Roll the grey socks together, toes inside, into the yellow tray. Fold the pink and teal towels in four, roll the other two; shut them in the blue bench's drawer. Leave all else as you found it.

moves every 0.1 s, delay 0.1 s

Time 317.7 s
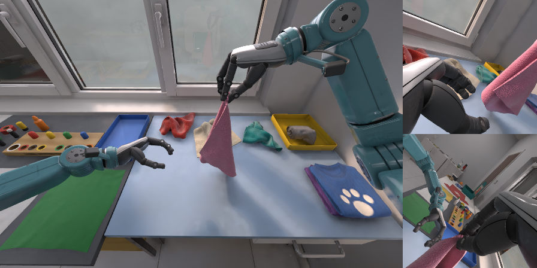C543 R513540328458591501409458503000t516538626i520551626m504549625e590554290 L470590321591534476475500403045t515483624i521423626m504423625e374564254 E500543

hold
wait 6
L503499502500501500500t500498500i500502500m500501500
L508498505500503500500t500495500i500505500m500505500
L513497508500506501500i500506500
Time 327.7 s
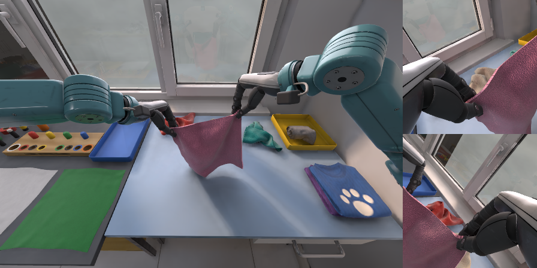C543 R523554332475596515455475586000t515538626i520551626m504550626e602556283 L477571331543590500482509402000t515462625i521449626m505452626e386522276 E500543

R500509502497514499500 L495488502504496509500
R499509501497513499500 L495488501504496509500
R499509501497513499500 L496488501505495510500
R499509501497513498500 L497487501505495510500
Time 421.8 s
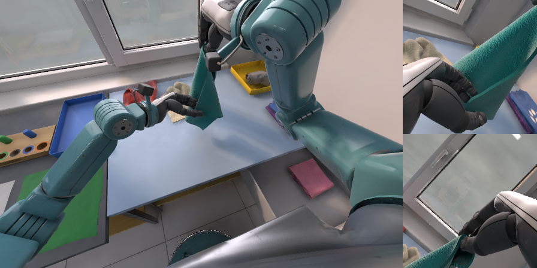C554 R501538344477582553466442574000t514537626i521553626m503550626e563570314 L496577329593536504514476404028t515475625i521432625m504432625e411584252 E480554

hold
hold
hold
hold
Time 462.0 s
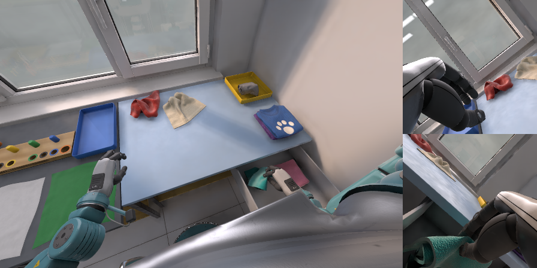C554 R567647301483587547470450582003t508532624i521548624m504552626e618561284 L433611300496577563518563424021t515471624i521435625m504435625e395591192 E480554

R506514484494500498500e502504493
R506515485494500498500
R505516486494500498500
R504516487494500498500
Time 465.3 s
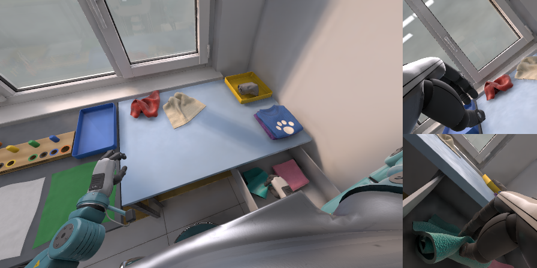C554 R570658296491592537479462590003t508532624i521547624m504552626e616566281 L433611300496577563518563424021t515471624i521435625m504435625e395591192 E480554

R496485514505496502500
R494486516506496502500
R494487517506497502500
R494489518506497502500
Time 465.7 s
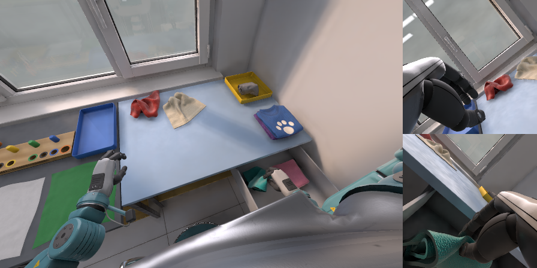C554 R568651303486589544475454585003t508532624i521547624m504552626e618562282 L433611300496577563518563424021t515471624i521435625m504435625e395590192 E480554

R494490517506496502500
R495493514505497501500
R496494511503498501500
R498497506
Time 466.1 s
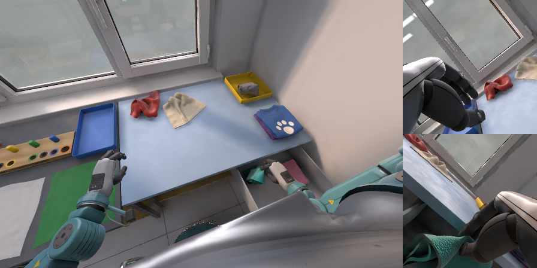C554 R565646310482585550472447580003t508532624i521548625m504552626e619560283 L433611300496577563518563424021t515471624i521435625m504435625e395590192 E480554

hold
hold
hold
hold
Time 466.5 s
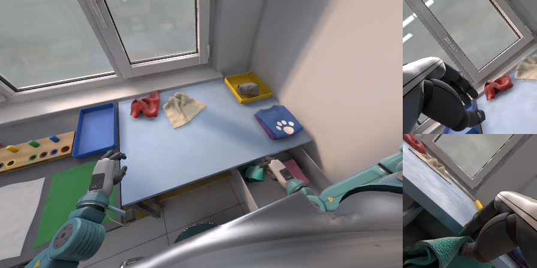C554 R565646312481584551471446579003t508532624i521548625m504552626e619560283 L433611300496577563518563424021t515471624i521435625m504435625e395590192 E480554

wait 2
R499501502501502500500
R498502504503504501500
R497504507504507501500
R497505509504509501500
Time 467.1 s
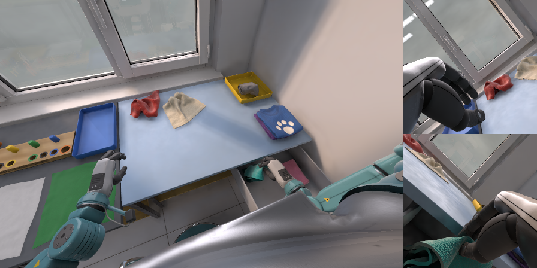C554 R564646313483583554475444579003t508532624i521548625m504552626e618561283 L433611300496577563518563424021t515471624i521435625m504435625e395590192 E480554

R497508507503509501500
R498510504502507501500
R499511501501504500500
R501511498500503499500
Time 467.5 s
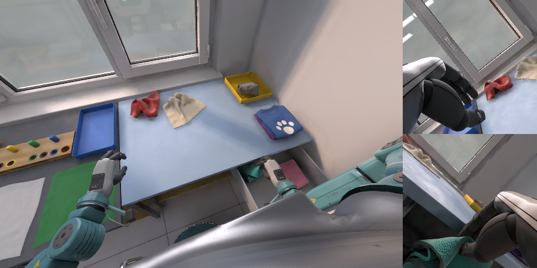C554 R563650316488580558485440579003t508532624i521548625m504552626e614568284 L433611300496577563518563424021t515471624i521435625m504435625e395590192 E480554

R502511495499502499500
R503509493498501500500e496504501
R503508492497500500500
R503508491496500499500
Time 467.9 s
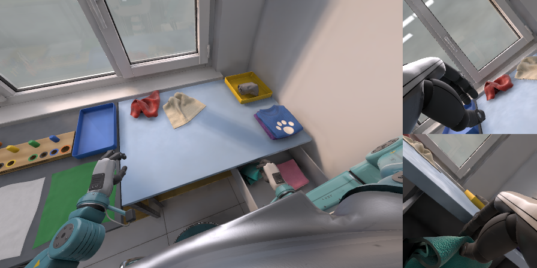C554 R564654314490581557486442580003t508532624i521548625m504552626e612572284 L433611300496577563518563424021t515471624i521435625m504435625e395591192 E480554

R503508490496500499500
R503507491496500500500
R504507491496500500500
R504507491497500499500
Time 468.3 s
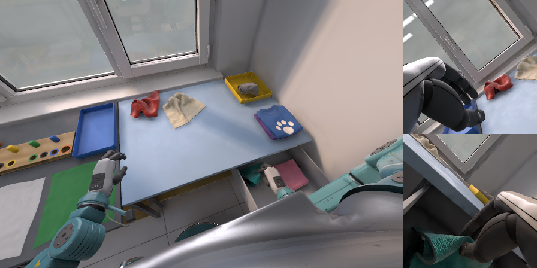C554 R566658310490585552485447583003t508532624i521548624m504552626e612573284 L433611300496577563518563424021t515471624i521435625m504435625e395591192 E480554

R504507491497500499500
R503507491497500499500
R502505492497500500500
R502504494498500500500
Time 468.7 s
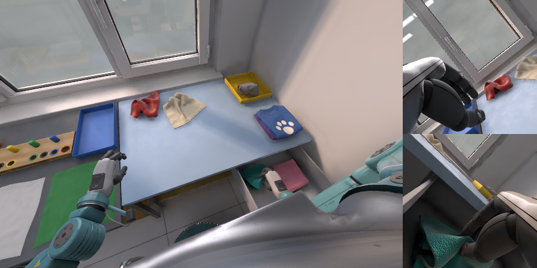C554 R567660306491587549485450585003t508532624i521547624m504552626e612573283 L433611300496577563518563424021t515471624i521435625m504435625e395591192 E480554

hold
hold
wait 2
R500502499
R501503497499500500500
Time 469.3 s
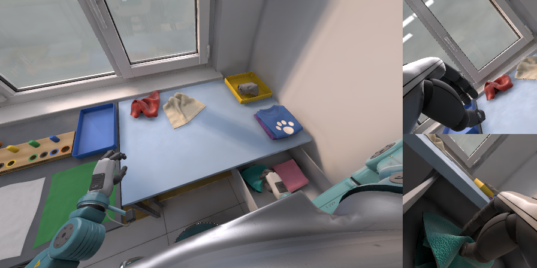C554 R568661304491588548484452586003t508532624i521547624m504552626e612574282 L433611300496577563518563424021t515471624i521435625m504435625e395591192 E480554

R502505495498500500500
R503507494498499499500
R502508493498499499500
R502508493497499500500
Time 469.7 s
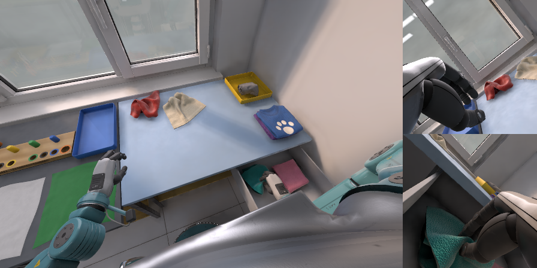C554 R568664303491588546484453587003t508532624i521547624m504552626e611574282 L433611300496577563518563424021t515471624i521435625m504435625e395591192 E480554

R502508494497499500500
R502508495497499500500
R502507495498499499500
R502505496499499499500
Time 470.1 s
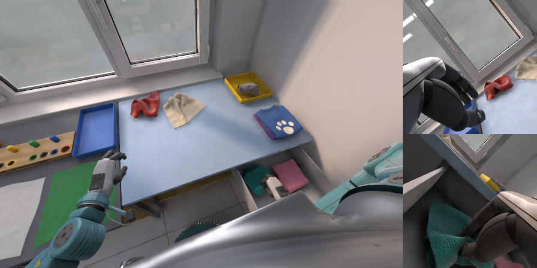C554 R569667300491590542482457588003t508532624i521547624m504552626e611575281 L433611300496577563518563424021t515471624i521435625m504435625e395591192 E480554

R501503498
hold
hold
hold
R499499503
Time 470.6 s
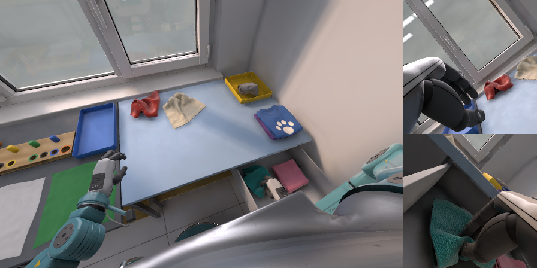C554 R570668299491591541481458589003t508532624i521547624m504552626e611576281 L433611300496577563518563424021t515471624i521435625m504435625e395591192 E480554

R498499506500501500500
R498499507
R498499507500501500500e498499505
hold
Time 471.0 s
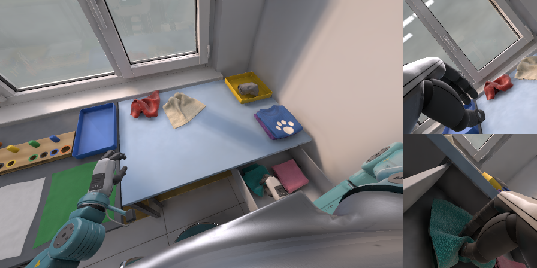C554 R569668301492591541482458589003t508532624i521547624m504552626e611576281 L433611300496577563518563424021t515471624i521435625m504435625e395591192 E480554

hold
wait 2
R501500499499500500500i499491497
R501499498t507510498i500499500m500500499
R501499497t507497500i501513502m500512500
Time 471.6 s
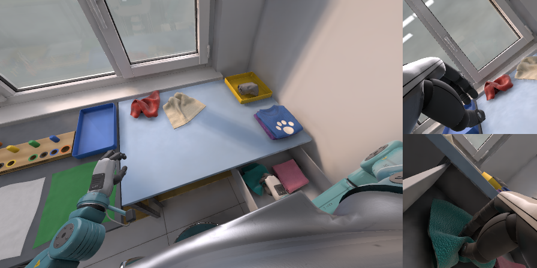C554 R569668302492591541482458589003t508532624i521547624m504552626e610575282 L433611300496577563518563424021t515471624i521435625m504435625e395591192 E480554

R501499497499499500500t507489500i500525501m500517500
R501499497t505486500i500524500m500520500
R501498497499499500500i500517499m500513500
R502498496t500495500i500507500
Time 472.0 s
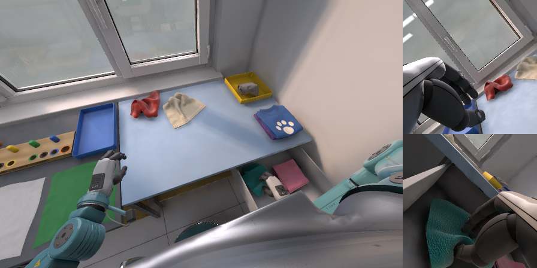C554 R569667300492591540481459589030t515523625i521568626m504568626e611574282 L433611300496577563518563424021t515471624i521435625m504435625e395591192 E480554

R502499497499499500500t500499500i500501500
R501499497
R501498497499499500500
R501498497
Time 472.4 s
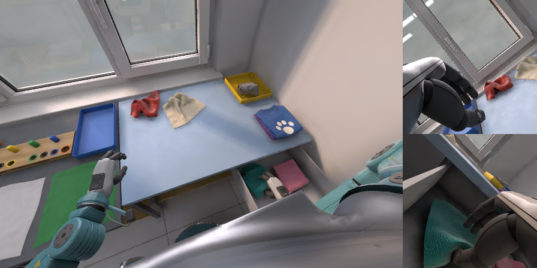C554 R570667299491592539480460590041t515519625i521574626m504575626e612573282 L433611300496577563518563424021t515471624i521435625m504435625e395591192 E480554

R501499497499500500500
R501499497498500499500
R501499497
R501499499499499500500
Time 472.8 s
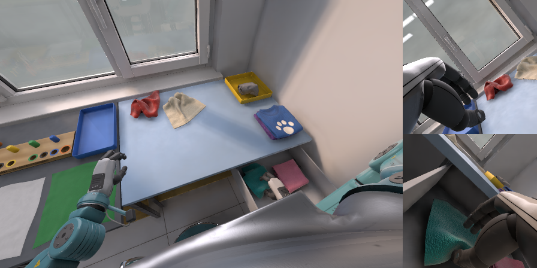C554 R570666298492593537480462590040t515519625i521574626m504575626e613572282 L433611300496577563518563424021t515471624i521435625m504435625e395591192 E480554

hold
hold
hold
R500493499500499500500
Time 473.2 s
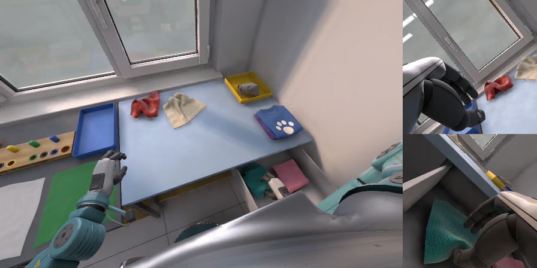C554 R571666297491593536479463590040t515519625i521574626m504575626e613572282 L433611300496577563518563424021t515471624i521435625m504435625e395591192 E480554

R501485498498498499500
R502477499495496498500
R502471503492495498500
R502468508490494498500
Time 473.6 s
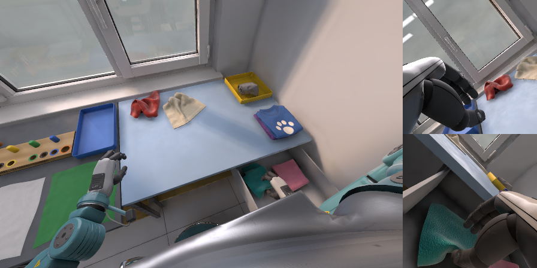C554 R571660297492594532475466591040t515519625i521574626m504575626e617565282 L433611300496577563518563424021t515471624i521435625m504435625e395591192 E480554

R502467512490493497500
R502468513491495497500
R502470513493498498500
R502475511495499499500
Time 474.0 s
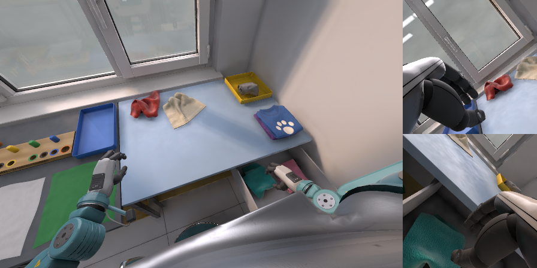C554 R572647300494598518467481592040t515519625i521574626m504575626e625546279 L433611300496577563518563424021t515471624i521435625m504435625e395591192 E480554

R501482508497499500500
R501490505498500500500
hold
hold
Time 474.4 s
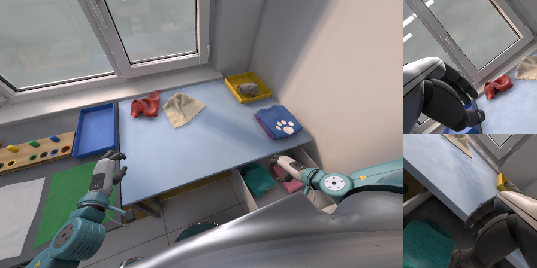C554 R573639304495599513466487593040t515519625i521574626m504575626e627536275 L433611300496577563518563424021t515471624i521435625m504435625e395591192 E480554

hold
R498506501t500498500i500502500m500502500
R496512502498499499500
R493519503496499498500m500501500
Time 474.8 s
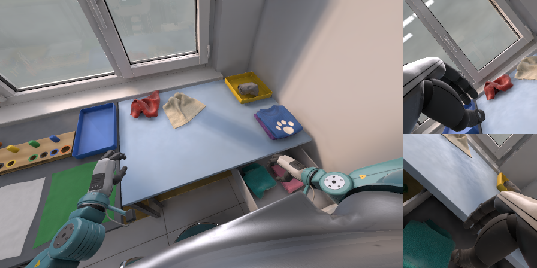C554 R573639304495599512466487593041t515519625i521574626m504575626e627537275 L433611300496577563518563424021t515471624i521435625m504435625e395591192 E480554

R491524505496498498500
R490527504495498498500
R491527504495498498500
R493527503496499499500
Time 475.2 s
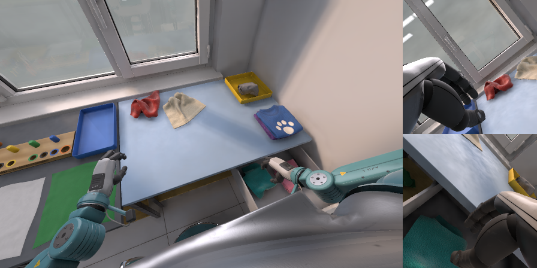C554 R569649305498600506463493593044t515517624i521576626m504576626e624545280 L433611300496577563518563424021t515471624i521435625m504435625e395591192 E480554

R496528501497499499500
R498529500498499499500e488520513
R498528500498499499500
R498522500
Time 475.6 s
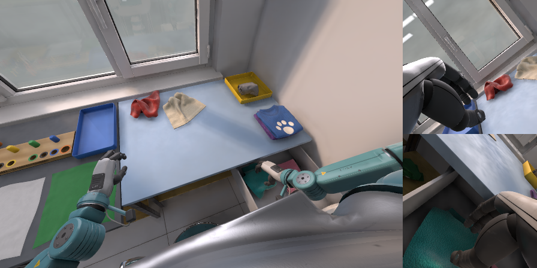C554 R567661306499600501462498592044t515517624i521576626m504576626e620554285 L433611300496577563518563424021t515471624i521435625m504435625e395591192 E480554

R500516498499500499500
R500509500
hold
hold
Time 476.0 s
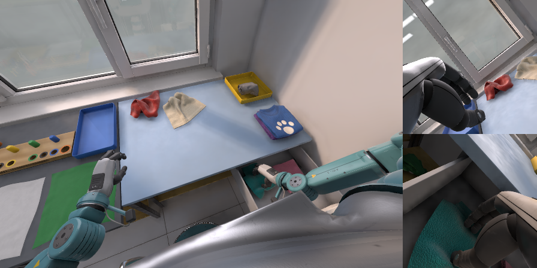C554 R567668306500600500461500592044t515517624i521576626m504576626e616560287 L433611300496577563518563424021t515471624i521435625m504435625e395590192 E480554

hold
hold
R501500498
R502500495
R503500492
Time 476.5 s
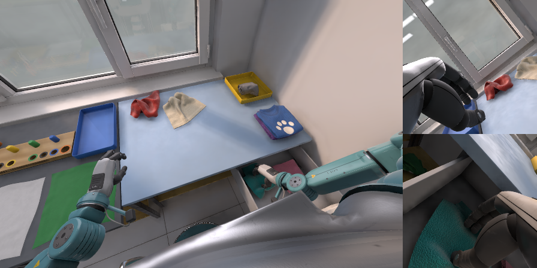C554 R567668305500600500461500592044t515517624i521576626m504576625e616560287 L433611300496577563518563424021t515471624i521435625m504435625e395590192 E480554

R504501490
R504501489
R504500489t499500500
R504500489
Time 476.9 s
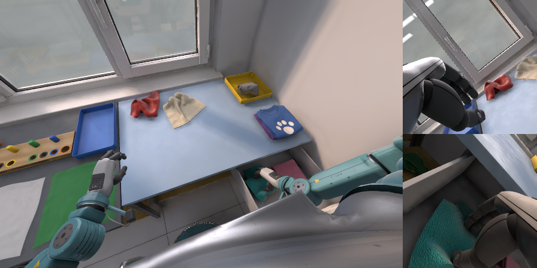C554 R568668302500600500461500592044t515517624i521576626m504576625e617560286 L433611300496577563518563424021t515471624i521435625m504435625e395590192 E480554

R504500490
R503501492
R502501494
Rt500499500
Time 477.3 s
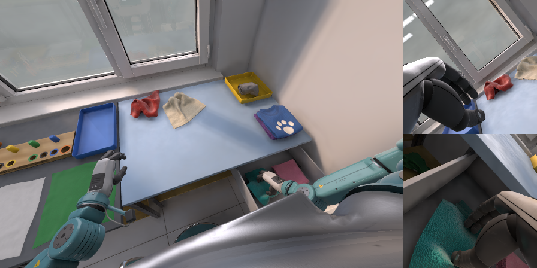C554 R570668297500600500461500592043t514518624i521576626m504576625e618560285 L433611300496577563518563424021t515471624i521435625m504435625e395590192 E480554

R500500499t501499500
hold
hold
R500494500497500499500
R500487501494500498500
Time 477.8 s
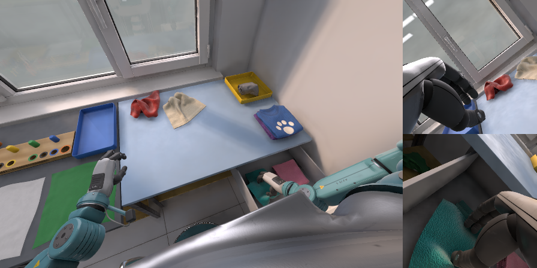C554 R570668297500600499461501592044t515517624i521576626m504576625e618560284 L433611300496577563518563424021t515471624i521435625m504435625e395590192 E480554

R500484502494500497500
R499485501494499497500
R499491500
hold
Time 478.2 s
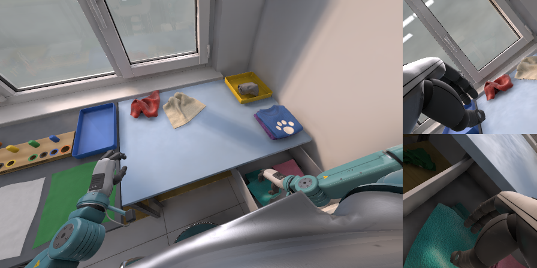C554 R570662297504599491461510591044t515517624i521576626m504576625e620553284 L433611300496577563518563424021t515471624i521435625m504435625e395590192 E480554

R500500500
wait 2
R499500505499501500500t500505500i500495500m500495500
R496500510498502499500i500496499m500498499
R493501515496502499500t500502500i500498500m500498500
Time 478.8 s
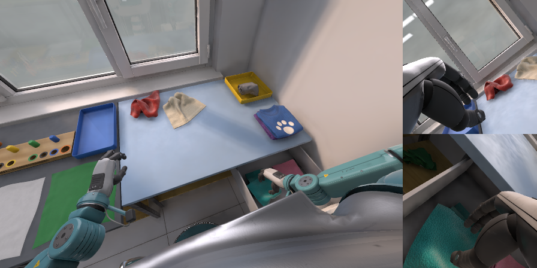C554 R570662297504599490461511591044t515517624i521576626m504576626e621553284 L433611300496577563518563424021t515471624i521435625m504435625e395591192 E480554

R492501518496502498500t500501500i500498500m500499500
R492502520496503498500t500505499i500495500m500497500
R492506519496503499500t500502500i500499500m500499500
R494512512t500507499i500496499m500498499
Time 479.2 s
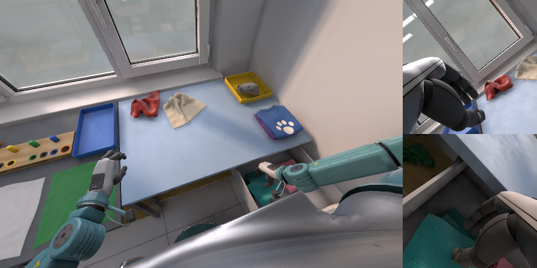C554 R567662304506599484465517592035t515522624i521570625m504572625e619554287 L433611300496577563518563424021t515471624i521435625m504435625e395590192 E480554

R498517506t500499500i500502500m500500501e489511510
R500517502500500499500m500500501e490511508
R499513502
R500507499m500500499
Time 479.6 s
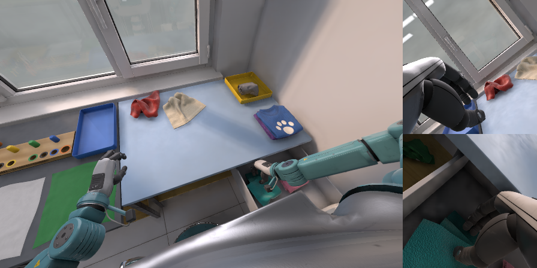C554 R565668308506598482466519592030t515525624i521569625m504571625e614558291 L433611300496577563518563424021t515471624i521435625m504435625e395591192 E480554

hold
R500500500
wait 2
Rt500504500i500495500m500496500
hold
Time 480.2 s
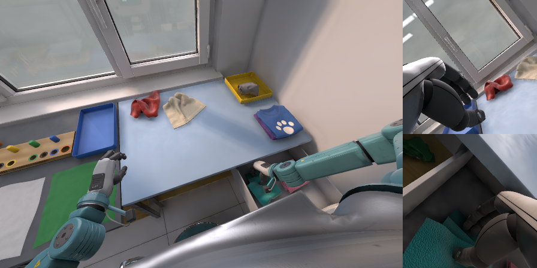C554 R565670308507598482466519592033t515523624i521571625m504571625e614560292 L433611300496577563518563424021t515471624i521435625m504435625e395591192 E480554

Ri500495500m500496500
Rt500503500i500495500m500496500
Rt500503500i500495500m500496500
Rt500503500i500495500m500496500
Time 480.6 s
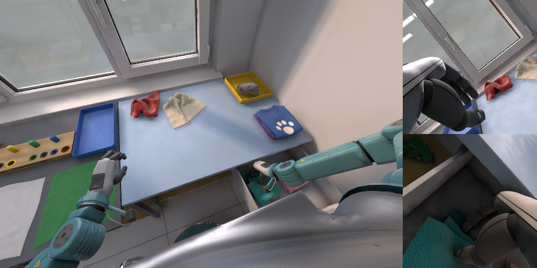C554 R565670308507598482466519592025t515526624i521565625m504567625e614560292 L433611300496577563518563424021t515471624i521435625m504435625e395591192 E480554

Rt500504500i500495500m500496500
Ri500495500m500496500
Rt500504500i500494500m500496500
Rt500505500i500494500m500496500
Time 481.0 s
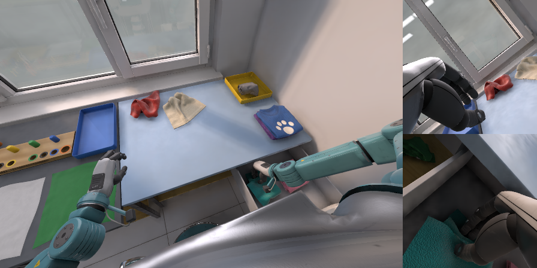C554 R565670308507598482466519592016t516529624i521559626m504562625e614560292 L433611300496577563518563424021t515471624i521435625m504435625e395591192 E480554

Ri500494499m500495500
Rt500505500i500493499m500495500
Rt499506500i500494499m500495500
Rt499506500i500495499m500495500
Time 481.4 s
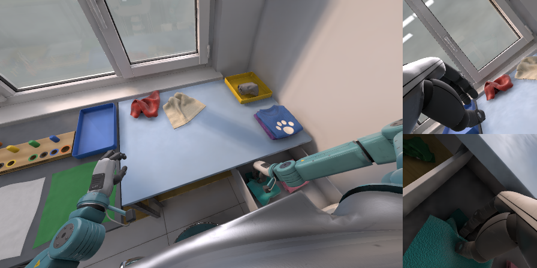C554 R565670308507598482466519592007t516532625i521553626m504556625e614559292 L433611300496577563518563424021t515471624i521435625m504435625e395591192 E480554

Rt499508499i500495499m500495500
R501501500t500503499m500494500
Rm500493499
Rt500509498m500497499
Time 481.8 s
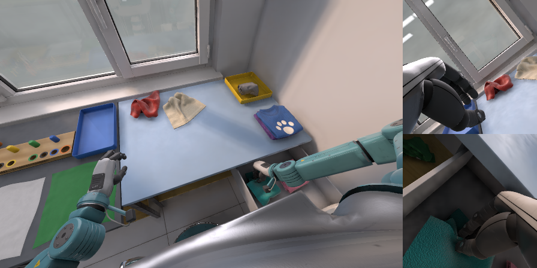C554 R565670308507598482466519592003t515533626i522551626m504552627e614559292 L433611300496577563518563424021t515471624i521435625m504435625e395591192 E480554

Rt500514497i499494498m500498498
Rt501518495i498492497m501497497
Rt501518495
R500500499i499491497
Rm500495498
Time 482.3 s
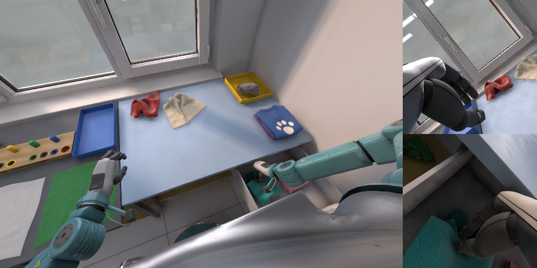C554 R565670308507598482466519592002t515534626i521550626m504551626e614559292 L433611300496577563518563424021t515471624i521435625m504435625e395591192 E480554

hold
R500501499
Ri498490496
hold
R500501499
R501501499
